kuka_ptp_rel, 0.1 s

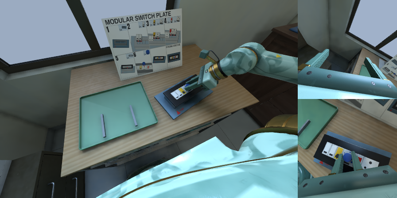R joints 132 101 -124 136 -112 64 -27, 423 -324 821, 38 38 -85, 71 -71 0, 25. L joints 98 107 -24 136 -119 106 18, 386 428 1150, 81 18 -56, 27 -96 9, 110. Torso joints 173. Base. Head -23 57. Camera 209 -27 1190, 50 -21 -84, -39 -92 0

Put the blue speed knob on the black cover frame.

R: PTP_REL {A1 -0.31, A2 -0.14, A3 -0.39, A4 -0.19, A5 -0.12, A6 -0.71, A7 0.16}
R: GRIP(0.0)
L: PTP_REL {A1 -0.17, A2 -0.13, A3 0.19, A4 0.00, A5 -0.12, A6 0.13, A7 0.03}
